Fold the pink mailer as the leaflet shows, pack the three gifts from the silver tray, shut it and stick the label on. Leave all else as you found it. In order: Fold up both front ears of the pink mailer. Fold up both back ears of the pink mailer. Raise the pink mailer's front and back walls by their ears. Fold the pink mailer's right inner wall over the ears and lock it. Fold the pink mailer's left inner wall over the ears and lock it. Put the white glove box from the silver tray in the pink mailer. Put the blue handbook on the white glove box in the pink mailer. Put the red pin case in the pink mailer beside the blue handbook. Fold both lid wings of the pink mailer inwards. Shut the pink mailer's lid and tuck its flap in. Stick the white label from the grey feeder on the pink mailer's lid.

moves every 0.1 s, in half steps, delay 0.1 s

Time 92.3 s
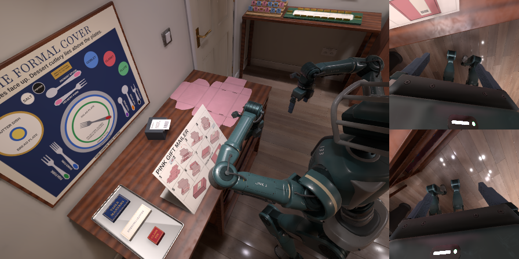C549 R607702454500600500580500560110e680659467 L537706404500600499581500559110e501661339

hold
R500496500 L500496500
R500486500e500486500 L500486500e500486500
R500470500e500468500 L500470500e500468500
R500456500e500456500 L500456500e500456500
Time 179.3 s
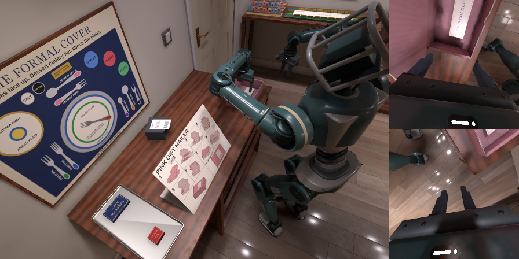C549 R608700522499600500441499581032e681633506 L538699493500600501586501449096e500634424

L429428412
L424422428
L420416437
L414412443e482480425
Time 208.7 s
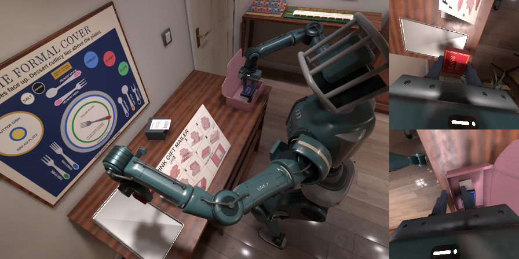C549 R550700493499600500414499551032e623633508 L434662326500600500585500448049e499638304

B499489502
B498486503
B498483504
B498479505
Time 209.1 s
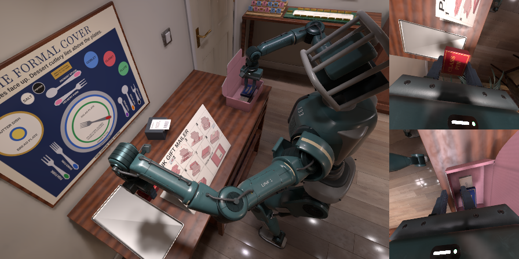C549 R553700497499600500414499550032e626633512 L438662329500600500586500448049e503638307

B498475505
B497473505
B497471506
B497468507
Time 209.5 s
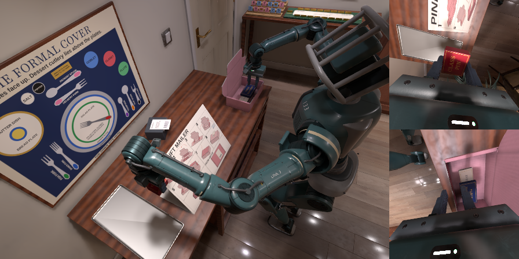C549 R559700504499600500413499549032e632633520 L447662334500600500586500450049e512638313

B496466507
B496465507
B496463507
B496461508
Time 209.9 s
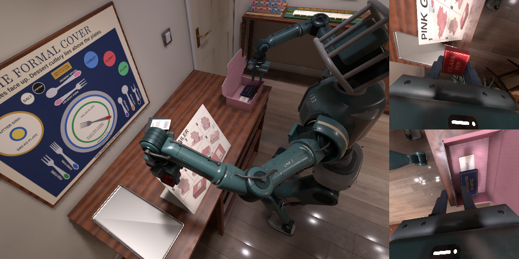C549 R567700514499600500412499547032e639633531 L459662342500600500587500451049e524638322

B496460508
B496459509
B496460508
B496460508
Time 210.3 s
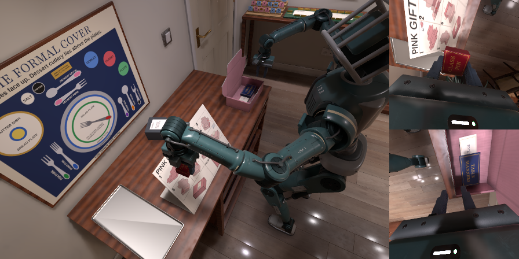C549 R575700525499600500411499545032e647633544 L471662350500600500589500454049e538638332

B496460508
B496461508
B496462508
B496463508
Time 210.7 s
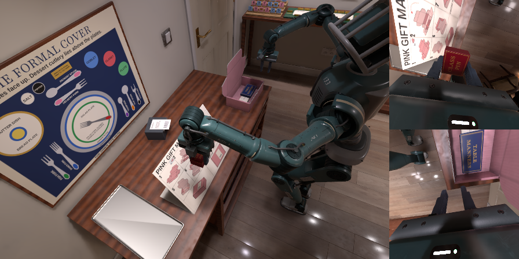C549 R584700536499600500410499543032e655633557 L484662359500600500590500456049e550638342

B496465507
B497467507
B497470506
B497472506
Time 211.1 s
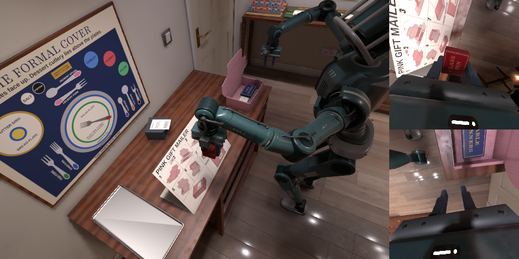C549 R590700546499600500409499541032e661633568 L494662367500600500591500458049e561638351

B497475505
B498478505
B498481504
B498484503
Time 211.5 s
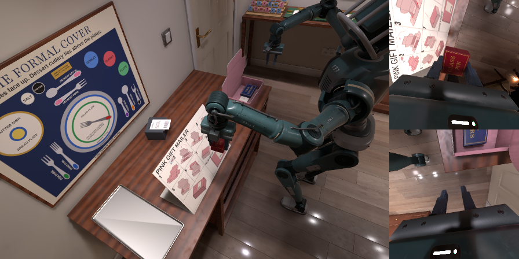C549 R595700552499600500408499540032e665633576 L501662372500600500591500459049e568638357

B499488502
B499491502
hold
hold
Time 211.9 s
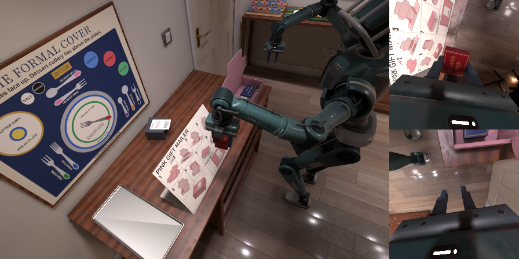C549 R597700555499600500408499539032e667633579 L504662374500600500591500459049e571638360

hold
hold
hold
hold
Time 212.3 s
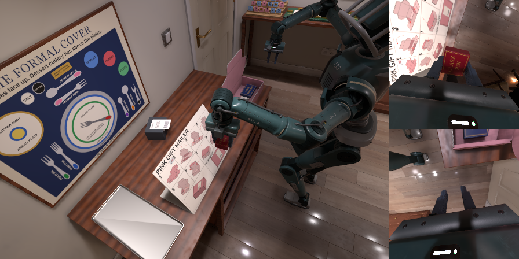C549 R597700555499600500408499539032e667633579 L504662374500600500591500459049e571638360

hold
E499500
E486501
E459503
E428506
E406507
